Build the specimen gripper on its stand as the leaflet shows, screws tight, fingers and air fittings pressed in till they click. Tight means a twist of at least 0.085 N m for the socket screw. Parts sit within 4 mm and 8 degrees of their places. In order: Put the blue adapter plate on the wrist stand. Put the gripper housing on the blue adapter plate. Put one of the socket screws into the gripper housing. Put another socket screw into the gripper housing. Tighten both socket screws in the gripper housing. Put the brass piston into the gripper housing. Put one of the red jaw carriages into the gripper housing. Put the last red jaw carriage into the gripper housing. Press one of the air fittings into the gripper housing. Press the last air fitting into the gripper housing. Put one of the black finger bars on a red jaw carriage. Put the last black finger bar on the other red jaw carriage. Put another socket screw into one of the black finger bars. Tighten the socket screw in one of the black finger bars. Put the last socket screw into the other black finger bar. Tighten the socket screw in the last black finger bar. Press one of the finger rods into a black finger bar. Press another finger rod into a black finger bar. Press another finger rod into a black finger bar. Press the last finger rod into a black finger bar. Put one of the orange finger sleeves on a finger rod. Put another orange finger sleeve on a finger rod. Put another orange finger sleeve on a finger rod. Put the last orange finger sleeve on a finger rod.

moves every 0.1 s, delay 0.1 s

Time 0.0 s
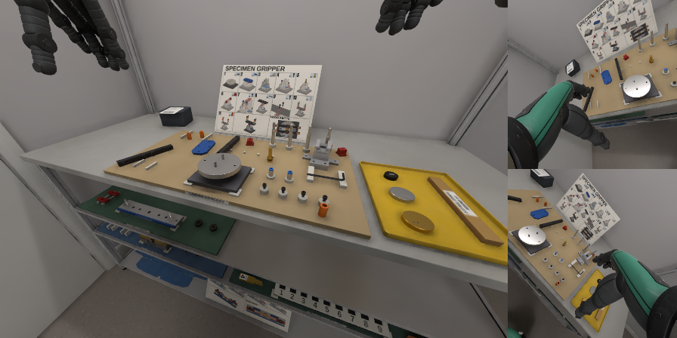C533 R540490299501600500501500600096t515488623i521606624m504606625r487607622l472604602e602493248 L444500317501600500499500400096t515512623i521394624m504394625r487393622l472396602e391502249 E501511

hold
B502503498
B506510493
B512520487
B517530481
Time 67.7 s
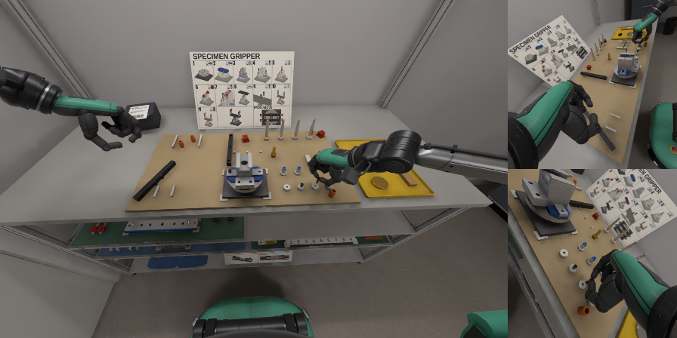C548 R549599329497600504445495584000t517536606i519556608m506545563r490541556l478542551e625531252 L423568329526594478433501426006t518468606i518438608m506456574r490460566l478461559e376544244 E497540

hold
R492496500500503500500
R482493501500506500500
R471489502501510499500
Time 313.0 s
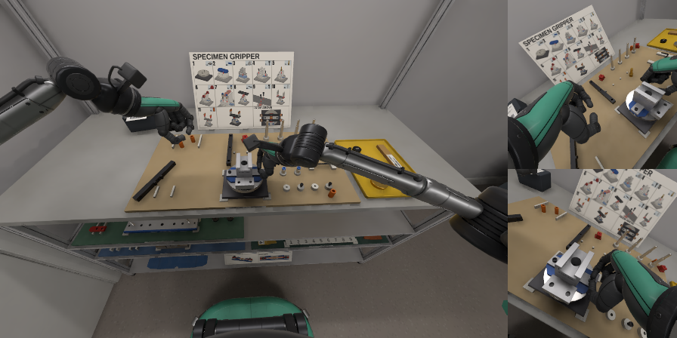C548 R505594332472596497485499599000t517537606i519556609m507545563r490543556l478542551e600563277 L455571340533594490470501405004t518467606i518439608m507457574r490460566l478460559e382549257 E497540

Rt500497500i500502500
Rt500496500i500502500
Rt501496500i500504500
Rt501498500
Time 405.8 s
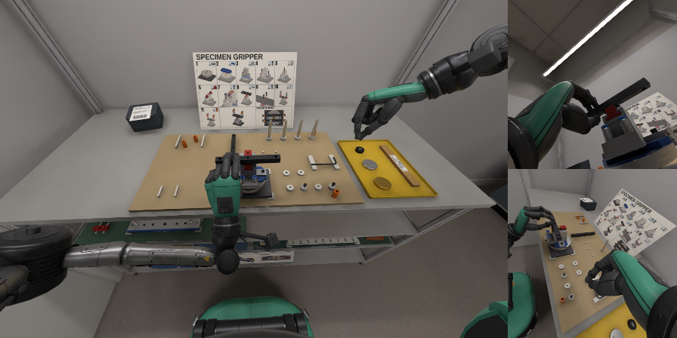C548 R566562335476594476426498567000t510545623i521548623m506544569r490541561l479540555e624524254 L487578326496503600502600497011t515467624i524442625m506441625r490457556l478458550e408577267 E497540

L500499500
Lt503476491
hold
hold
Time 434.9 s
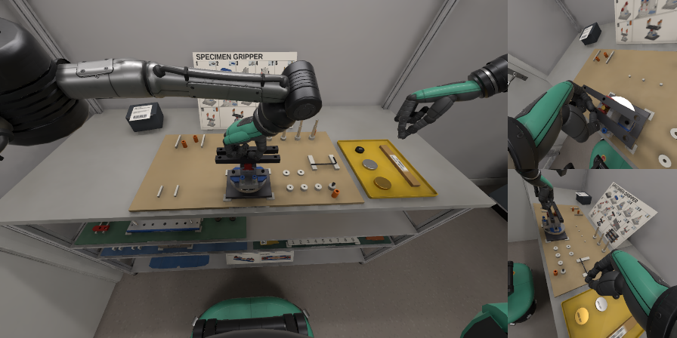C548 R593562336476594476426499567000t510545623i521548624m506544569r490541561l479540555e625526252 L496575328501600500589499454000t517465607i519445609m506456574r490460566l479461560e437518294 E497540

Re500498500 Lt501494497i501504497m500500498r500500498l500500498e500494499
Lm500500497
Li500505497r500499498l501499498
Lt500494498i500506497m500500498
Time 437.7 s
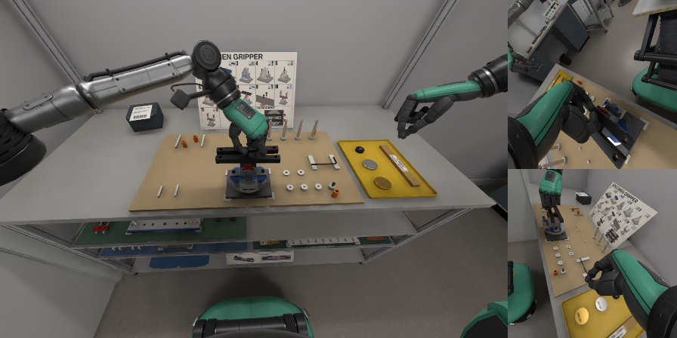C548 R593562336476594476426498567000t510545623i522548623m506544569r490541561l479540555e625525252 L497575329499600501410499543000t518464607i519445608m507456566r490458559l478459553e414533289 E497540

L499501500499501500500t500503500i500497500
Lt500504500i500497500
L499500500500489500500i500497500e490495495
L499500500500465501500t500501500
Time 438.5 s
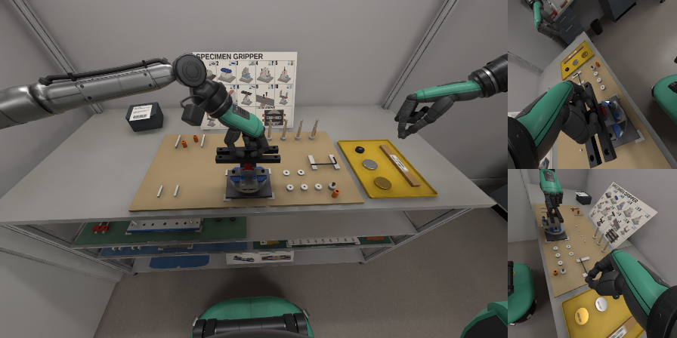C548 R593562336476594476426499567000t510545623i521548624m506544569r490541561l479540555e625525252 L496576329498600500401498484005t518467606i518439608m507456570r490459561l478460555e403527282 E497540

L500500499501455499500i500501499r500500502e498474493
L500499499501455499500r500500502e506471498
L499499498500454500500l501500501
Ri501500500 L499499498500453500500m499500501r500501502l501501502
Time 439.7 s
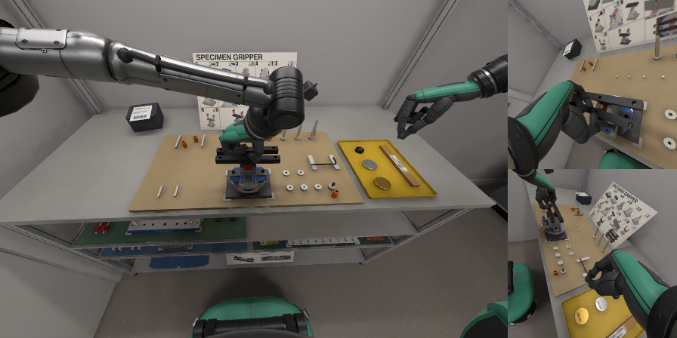C548 R593562337476594476426499567000t510545623i521549624m506544569r490541561l479540555e625525252 L496576328502600501579499439004t518467606i518439608m507457574r490460566l479461559e435509292 E497540

Li500505500
Lt499501500i500505500
L499500499t500503499i500501499
Lt501492494i502509494m500500498r500500498l500500499
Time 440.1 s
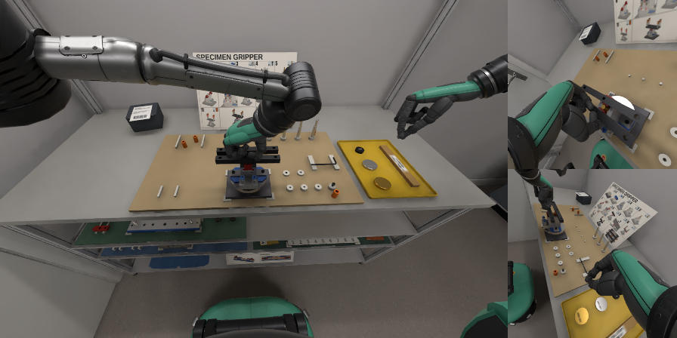C548 R593562337476594476426499567000t510545623i521549624m506544569r490541561l479540555e625525252 L496575327501600500589499454000t518464607i519444608m507457574r490460566l479461559e439511292 E497540

L500500500500501500500t502483488i503515488m500500497r500500497l500500497
Lt503476484i505521484m500500497
L500500500500513500500m500500497r500500497l501500497e491494497
L500500501500533500500m500500497r500500497
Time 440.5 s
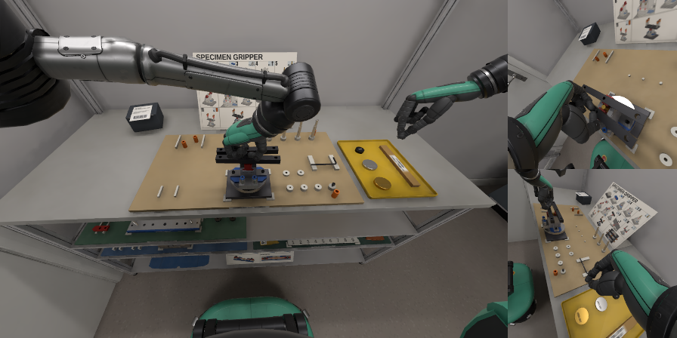C548 R593562337476594476426499567000t510545623i521549624m506544569r490541561l479540555e625525252 L496575327501600500588499453000t518464606i519445607m507457572r491460564l479461557e438511292 E497540

L499501501499547500500i505522483m500500497l501499498
L499501501499551500500m500500497r500500497l500500498e458495488
L500501502500552500500
L501501501500552500500m500500497r499500497l500500498
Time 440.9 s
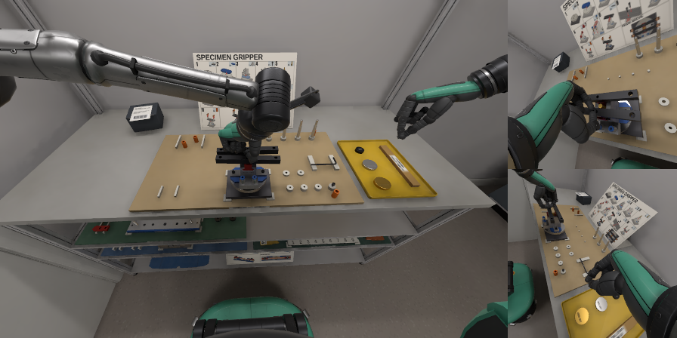C548 R593562337476594476426498567000t510545623i521549624m506544569r490541561l479540555e625525252 L496575328501600499546499411000t518464606i519445608m507456568r491460561l479460554e425508289 E497540

L501501500500552500500e458509483
L501502500500552500500m500500497r500499498
L501502500500550500500m500499498l500499499
L502502500499547500500
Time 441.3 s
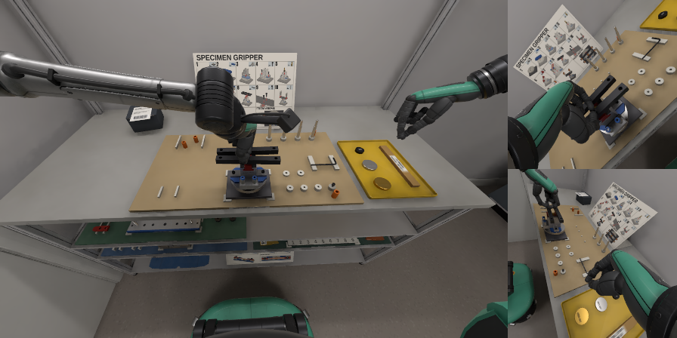C548 R593562337476594476426498567000t510545623i521549624m506544569r490541561l479540555e625525252 L496575329499600499470499405000t518464607i519445608m507456565r490460558l479460552e408511282 E497540

L502502501499545500500m500499499r499499499l500499499e487514495
L502502500499544499500
L502502500499544499500
L501502500499547500500r500498499l500499499e506535511
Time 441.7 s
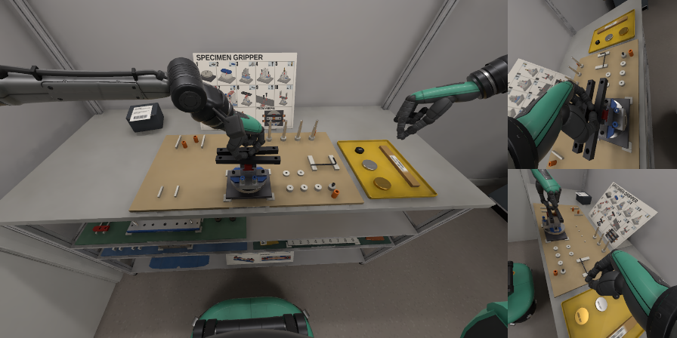C548 R593562337476594476426499567000t510545623i521549624m506544569r490541561l479540555e625525252 L496575329498600500416499445000t518464607i519446608m507455563r490459557l478459551e401518280 E497540

L501502500499550500500
Rt501500500 L501502499499552500500
L502501498498550500500e533514519
Ri501500500 L501501498498533500500
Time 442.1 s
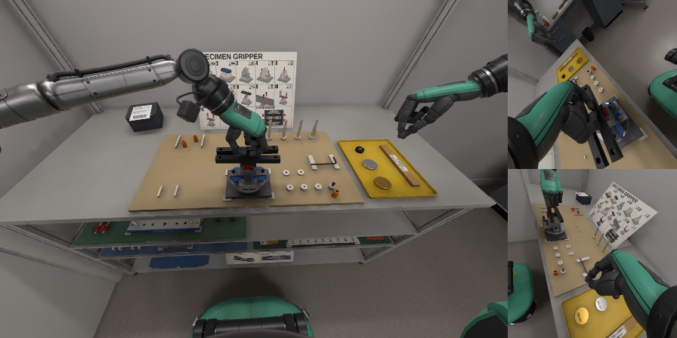C548 R593562336476594476426499567000t510545623i521549624m506544569r490541561l479540555e625525252 L497575329498600502401498515000t518464607i519446608m507455563r490457556l478458550e408529286 E497540

L500502499499513500500t502480487i504518487
Lt501492496i502508496
Rt502505498i500496498 L498502500t500501500i500499500
Rt504517492i502483491
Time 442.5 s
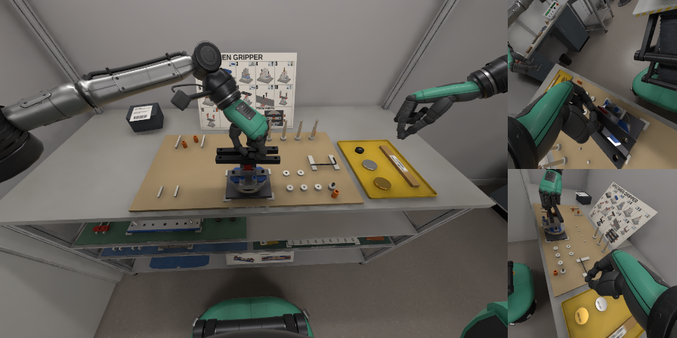C548 R593562337476594476426498567000t510545623i522549624m506544569r490541561l479540555e625525252 L497575329499600502410499543000t518464607i519446608m507455563r490457556l478458550e414531289 E497540

Rt504522489i503479489m500500497r500501498l500500498 L498502500t500503500i499498500
Rt504511495i503487494r500501497 Lt500504500i499497500
Rt504500501i504503502m500500497l500501498 L499500500t500504500i499496500
Rt503493504i503511505m500500497r500501497l500501498 Lt500502500i499496500
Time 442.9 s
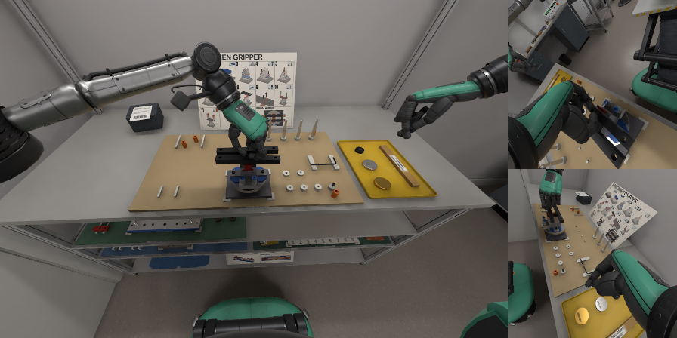C548 R593562337476594476426499567000t508552620i519538619m506545567r490542559l478540554e625525252 L497576329499600501410499543002t518466606i519443608m507455563r490457556l478458550e414532289 E497540

Rt503495503r500501498 Lm500500501
Rm500499500r500500501l501500500 L500499500499501500500t500499500m500501505r500501502l500501501
Rm500499502l501499502 L500499500499501499500m500500506r500502506l501502505
Rr500499503 Lm500500506r500501505l501503505
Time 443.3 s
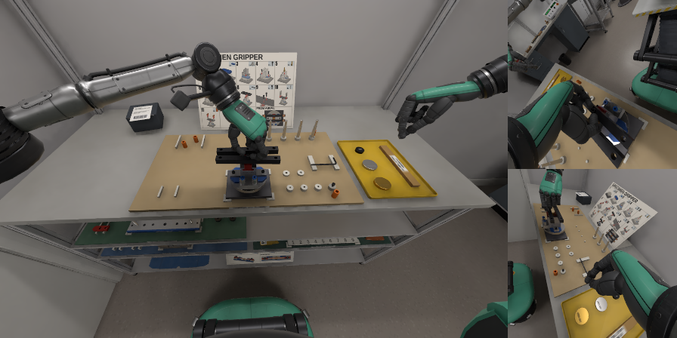C548 R593562337476594476426499567000t509547623i522547623m506545565r490542557l478541552e625525252 L497576329499600500410499543006t518468606i518439608m507456565r490457556l478458551e414532289 E497540

Rm500500502 L500500500500498500500m500500506r500501503l501501506
Rl500500501 L499500500500483500500m500501504r500502503
L499500500501464500500m499501503r500502503l500500503e472491485
Ri500501500m500500501 L498499499501455500500r500501503
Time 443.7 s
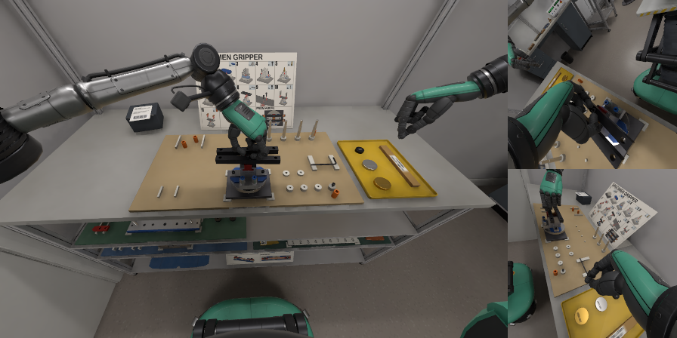C548 R593562337476594476426498567000t509547623i522547623m506544567r490541560l479540554e625525252 L497576329499600500406499534005t518467606i518439608m507456572r490460562l479461557e412532288 E497540

L498499498501454499500m500500501l500500501
L499499498501455499500e481478484
L499500499500456499500r500499501
L499499499500456499500r500499501
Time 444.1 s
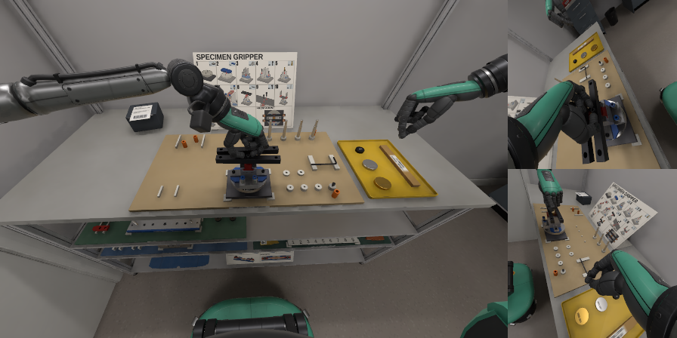C548 R593562337476594476426499567000t509547623i522547623m506544568r490541560l478540554e625525252 L496576329499600500405499468005t518467606i518439608m506457574r490461565l478461559e401524281 E497540

L500500498500455500500
L500499499501455500500e513482505
Rt502499501 L500499499501454500500
L500499499501453500500e528486514
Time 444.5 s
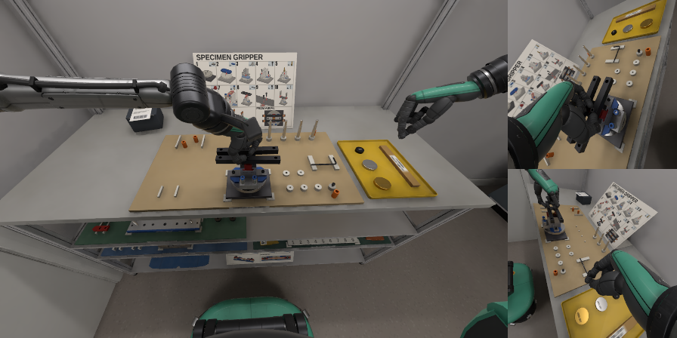C548 R593562337476594476426499567000t509547623i522547623m506544568r490541560l478540554e625525252 L496576328500600499445499417005t518467606i518439608m507457574r490460566l478461559e402516280 E497540

L500500499500453501500
L500500499500454501500e539490517
L500500498500454501500
L501499499500453501500e544497515
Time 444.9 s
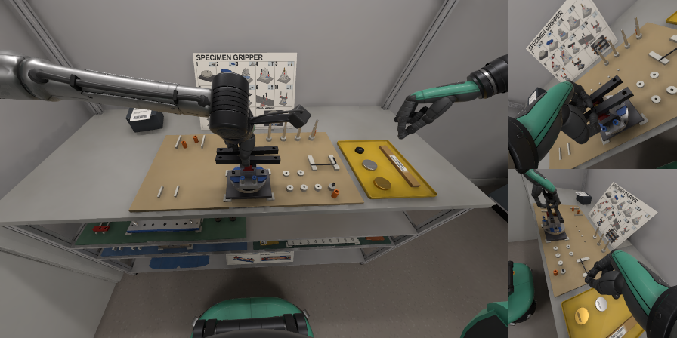C548 R593562337476594476426499567000t510547623i522547623m506544568r490541560l478540554e625525252 L496576328501600499510499401005t518467606i518439608m507457574r490460566l478461559e415511286 E497540

L501499498500453501500
L501499498500453501500e543501511
Re500500500 L501500498499454501500t500499500i500501500e542496506
L501500499499468501500t500495500i501505500
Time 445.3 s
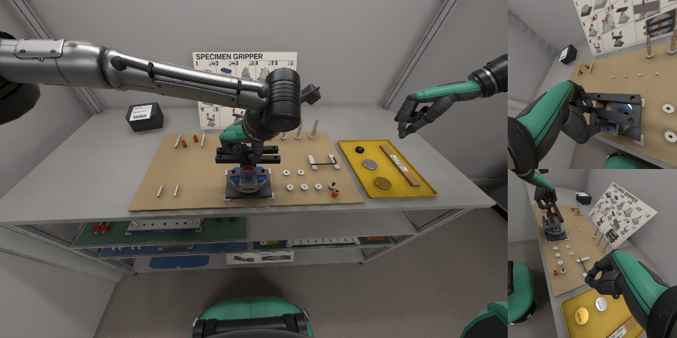C548 R593562336476594476426499567000t510547623i522547623m506544568r490541560l478540554e625525252 L496576327501600500572499430005t518467606i518439608m507457574r490460566l478461559e432511292 E497540

L499499500499486501500
Li501505500
Lt500503500i500505500
L500500499500501500500t500502499i500502499
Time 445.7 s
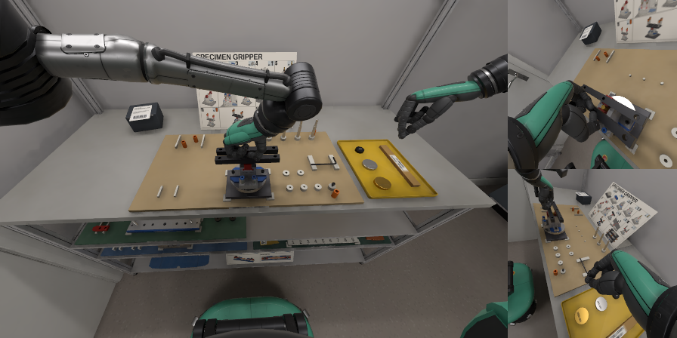C548 R593562336476594476426499567000t510547623i522547623m506544568r490541560l478540554e625525252 L496576328500600499589500454000t518464607i519444608m507457574r490460566l478461559e439510292 E497540

L500501500t500498498i500503498m500500499r500500499
L500500500500501500500t500495498i501504498m500500498r500500498l500500499
L500500500500502500500i501504498
L499500500500515500500i501505498m500500498l501500498e490494497
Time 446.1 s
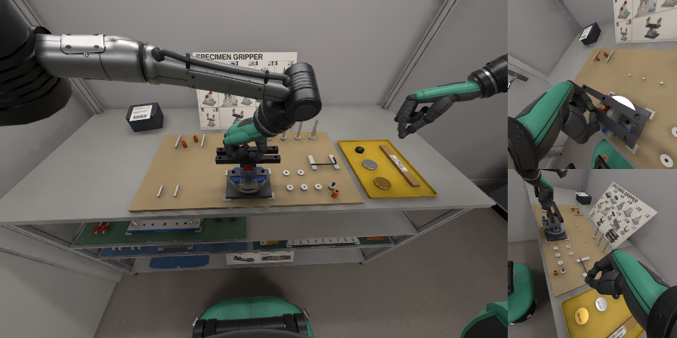C548 R593562337476594476426498567000t510547623i522547623m506544568r490541560l478540554e625525252 L496576328500600499588500453000t518465606i519446608m507457573r490460565l478461559e439510292 E497540

L499501501500535500500t501494498i501506497r500499499
L499501501499547500500t501493497m500500498r500499498e463493491
L499501501499551500500i501507496l500500499
L500501501499552500500e457499486
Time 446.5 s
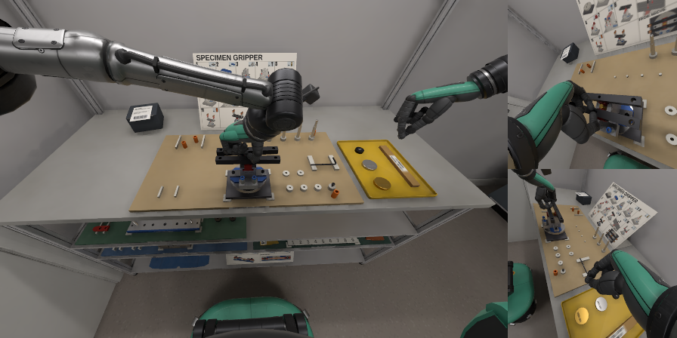C548 R593562337476594476426498567000t510547623i522547623m506544568r490541560l478540554e625525252 L496576328500600499560499420000t518465606i519446608m507457571r490459563l479461557e430508290 E497540

L500501501500552500500t500491496i501508495
L500501501500552500500
L500501501499552499500t501490495i502509495m500500499r500500499l500499499e461514483
L500501501499550499500
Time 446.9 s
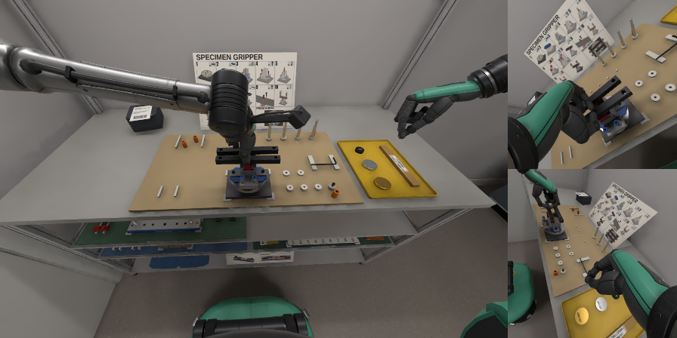C548 R593562337476594476426498567000t510547623i522547623m506544568r490541560l478540554e625525252 L496576329499600499487499401000t518465606i519446608m507457570r490459562l479461556e412510284 E497540

L501501500500546499500t501489494i502510494
L501501500500544499500e485515494
L501501500499543499500t501488494i501511493m500500499r500499499l500500499
L501501501499543499500
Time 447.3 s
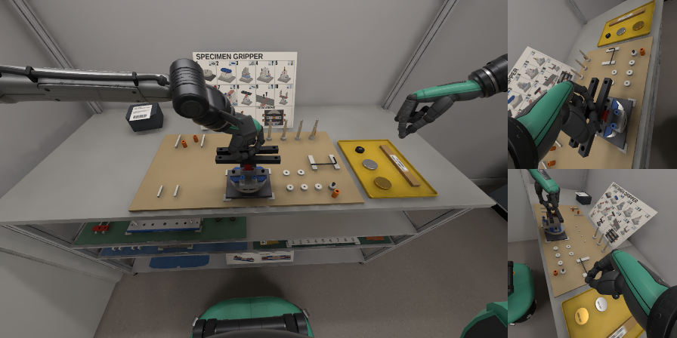C548 R593562336476594476426498567000t510547623i522547623m506544568r490541560l478540554e625525252 L496575329499600500426499433000t518464606i521446608m507457569r490459561l478460556e402515279 E497540

L501501501499546499500t501487493i501512492e506534511
L501501501499549499500
L501502500499550499500t501486491i503514491m500499499r499500499
L501501500499550500500
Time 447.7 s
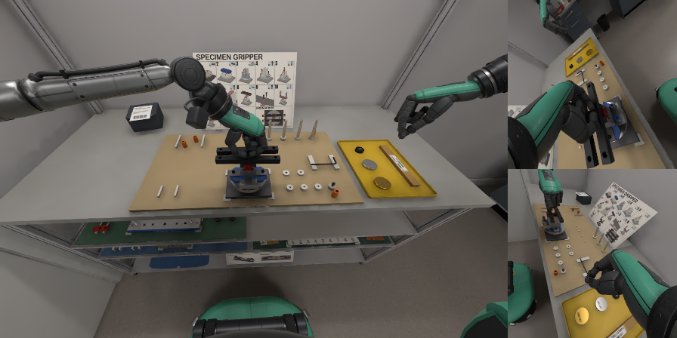C548 R593562337476594476426499567000t510547623i522547623m506544568r490541560l478540554e625525252 L497575329499600500400499494000t518464607i519446608m507457568r490458560l478460555e404527283 E497540

L501501499499535500500t501484491i503515490l501500499
L501502499499515500500t501486492i503513492m500500499r500500499
L499501500t501494497i501506497l500500499
L498501500499501500500t500501500i500499500m500500501r500500501l500500501
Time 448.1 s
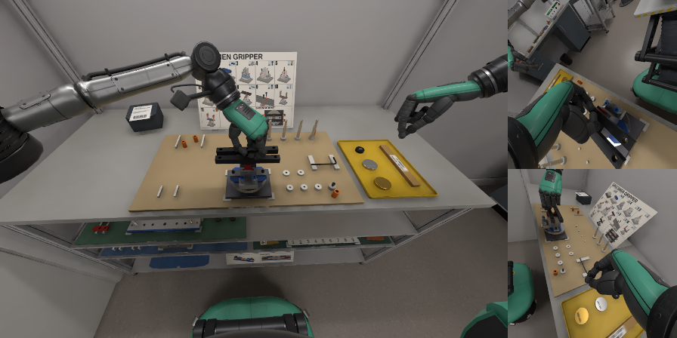C548 R593562336476594476426498567000t510547623i522547623m506544568r490541560l478540554e625525252 L497575329500600501410499543000t518465607i519446608m507456567r490458559l479460554e414532289 E497540

L498502501m500500501r500500501
Lt500502500i500498500l500500501
Lt500503500i499497500
L499500500t500504500i499496500
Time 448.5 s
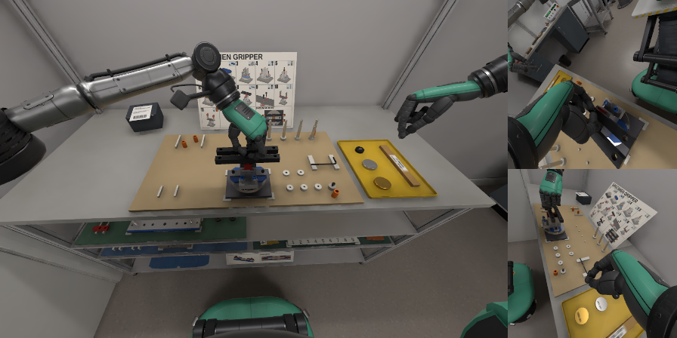C548 R593562336476594476426498567000t510547623i522547623m506544568r490541560l478540554e625525252 L497576329500600500410500544000t518465606i519445608m507456568r490458560l478460555e414532289 E497540

Lt500502500
Lt501500500i500498500
Lt500499500i500498500m500500502r500500502l500500502
Lm500501504r500502503
L500500501m499501505r500502503
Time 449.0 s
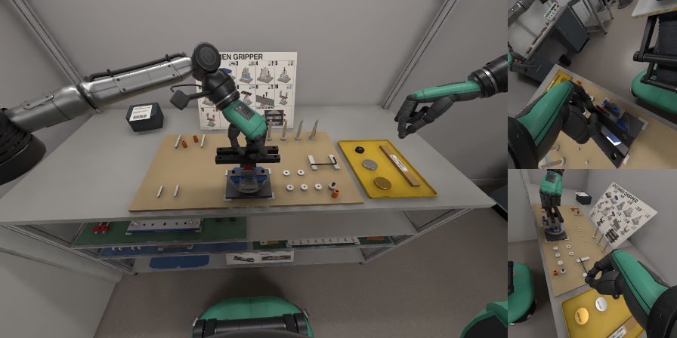C548 R593562336476594476426499567000t510547623i522547623m506544568r490541560l478540554e625525252 L497576329500600500410500544005t518468606i518440608m507456568r490458561l478460555e414532289 E497540

L500500501500499499500m499500504r500501503l501500502e498496499
L499500500501485499500
L498499500501466500500m500500502r500500502
L498499499500456500500l500501501
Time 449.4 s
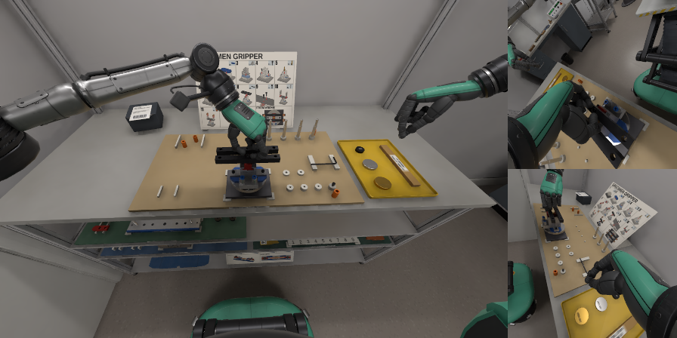C548 R593562336476594476426499567000t510547623i522547623m506544568r490541560l478540554e625525251 L496576329500600500406500535005t518467606i518439608m506456573r490460565l478460558e412531288 E497540

L498499498500454500500r500500501e475480482
L499499498501455499500
L500499499501457499500l501500501
L500500499500458500500
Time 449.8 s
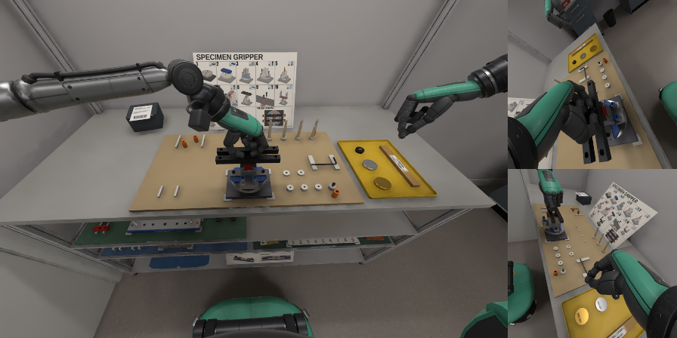C548 R593562337476594476426498567000t510547623i522547623m506544568r490541560l478540554e625525252 L496576329499600500405499470005t518467606i518439608m506457574r490460566l478461559e401524281 E497540

L499499499500458500500
L499499499501457500500
L500500499501455500500e517483509
L500499499501453500500
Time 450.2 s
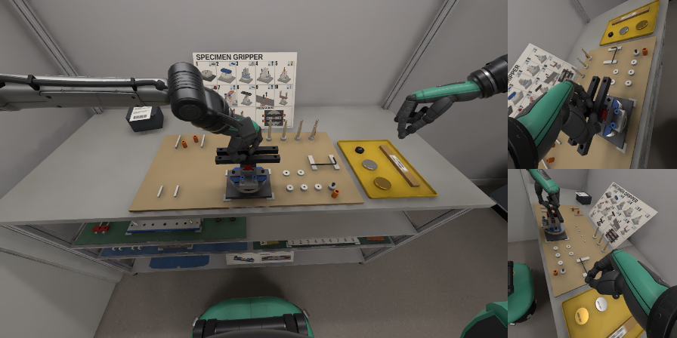C548 R593562337476594476426499567000t510547623i522547623m506544568r490541560l478540554e625525252 L495576329500600500440499420005t518468606i518439608m506457574r490460566l479461560e402516280 E497540

L500499499501453501500
L501500499500453501500e540490518
L501500499500453501500
L500499498500453501500e545494515
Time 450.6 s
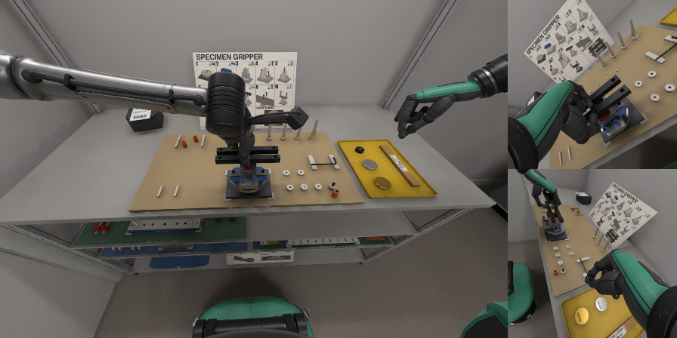C548 R593562336476594476426499567000t510547623i522547623m506544568r490541560l478540554e625525252 L496576328500600500505500400005t518468606i518439608m506457574r490460566l479461560e414511286 E497540

L501499498500454501500
Ri499501501 L501499498500454501500
L501500498499453501500e541503509
Ri500501500e499499500 L501500498499462501500t500495500i501505500e534495503
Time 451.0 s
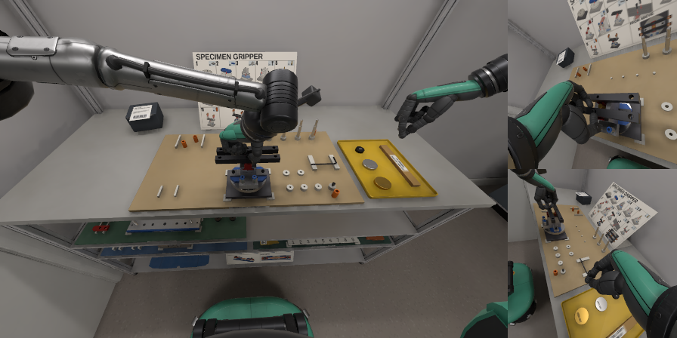C548 R593562336476594476426499567000t510547623i522547623m506544568r490541560l478540554e625525252 L496576328501600500568500426005t518468606i518439608m506457574r490460566l479461560e431511291 E497540

L500499499499481501500
L498500499i500505500
Li500505500
Lt500500498i500503498
